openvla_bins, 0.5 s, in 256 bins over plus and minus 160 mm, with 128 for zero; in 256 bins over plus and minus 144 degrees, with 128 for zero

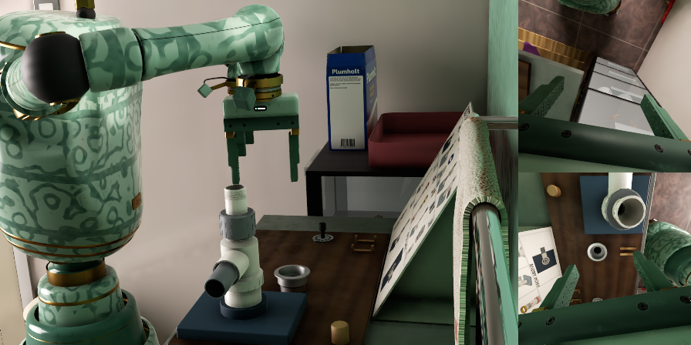R 9 2 1083, 6 96 26, -100 4 5, 78. L -31 -64 1628, 6 96 26, 14 -27 95, 110. Base. Camera 514, -6 -96 -26

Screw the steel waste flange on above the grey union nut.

147 156 158 125 80 115 182 128 128 128 128 128 128 255 128 128 128
